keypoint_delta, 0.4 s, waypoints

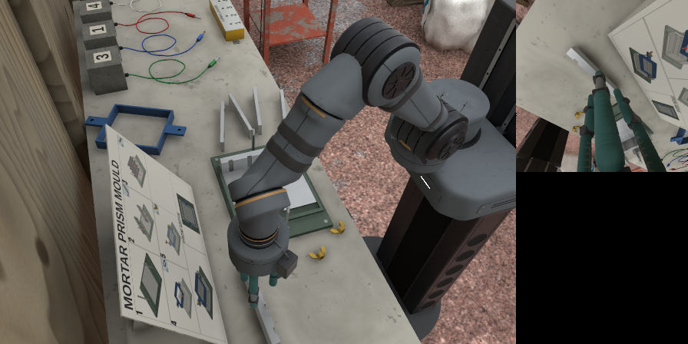R 9 792 377, 0 100 1, -94 1 -34, 50. Base. Camera 894, 1 77 64, 100 -1 0

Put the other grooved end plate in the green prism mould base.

R499568501497500497497499497
